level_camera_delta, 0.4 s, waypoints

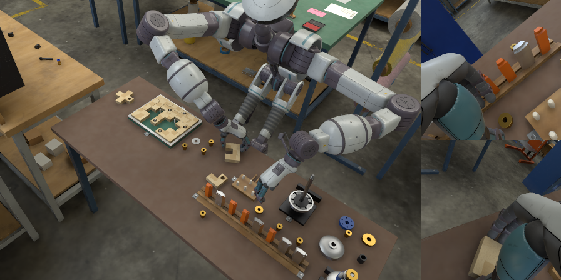R 186 1215 1093, 0 100 0, 99 0 -10, 68, tips 21 11 153, 30 100 155, 5 101 154. L 293 1128 774, 0 100 0, 76 0 64, 49, tips 21 -23 153, 30 -92 155, 5 -92 155. Base. Camera 1243, 4 73 68, 100 -6 0

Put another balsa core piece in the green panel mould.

R499485501500501500484t501514499i500491499m501496500 L500500500500500500501t500500500i500500500m500500500 B500500500
